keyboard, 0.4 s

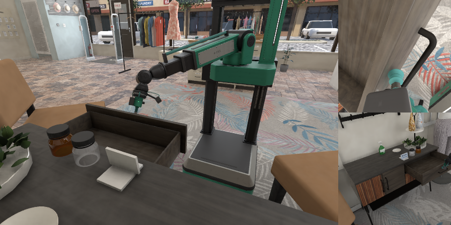R -165 383 763, -22 86 -47, -23 42 88, 40. Camera 1094, 0 42 91, 100 1 0

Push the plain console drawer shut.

> a27 s56 k1
